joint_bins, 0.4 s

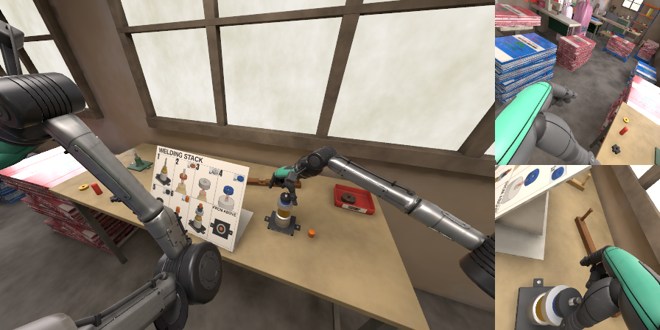R joints 73 29 -70 80 71 -58 -3, 591 -35 146, 1 0 -100, 66 75 0, 71, tips 14 -13 123, 15 104 124, 6 43 74, -10 41 66, -21 39 60. L joints 50 -17 20 136 97 93 -116, 344 475 426, 61 52 -60, 65 -76 0, 96, tips 15 12 123, 21 -106 124, 4 -106 125, -13 -107 122, -28 -104 102. Torso joints 292. Base. Camera 123 13 567, 83 14 -54, 15 -99 -1

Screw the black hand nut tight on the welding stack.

127 132 128 134 128 128 130 185 128 131 128 128 125 128 128 128 128 128 128 128 128 128 128 128 128 128 129 128 128 127 255 128 128 128 128 128 128 128 128 128 128 128 128 128 128 128 128 128 128 128
